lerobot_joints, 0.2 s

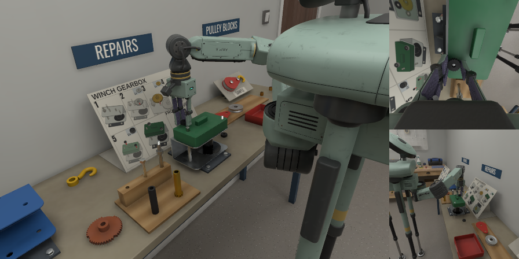R joints 67 113 -68 117 -59 97 -38, 602 -8 161, 0 0 -100, -100 -8 0, 27. Torso joints 573. Base. Camera 29 531 536, 62 -63 -47, -74 -68 -5
{"j1.pos": 67.3, "j2.pos": 113.1, "j3.pos": -68.1, "j4.pos": 117.4, "j5.pos": -59.2, "j6.pos": 97.2, "j7.pos": -37.7, "grip.pos": 22, "t1.pos": 572.7, "forward.pos": 0.0, "left.pos": 0.0, "turn_left.pos": 0.0}

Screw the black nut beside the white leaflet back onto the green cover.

{"j1.pos": 67.4, "j2.pos": 113.3, "j3.pos": -68.0, "j4.pos": 117.4, "j5.pos": -59.0, "j6.pos": 97.0, "j7.pos": -9.6, "grip.pos": 19, "t1.pos": 572.0, "forward.pos": 0.0, "left.pos": 0.0, "turn_left.pos": 0.0}
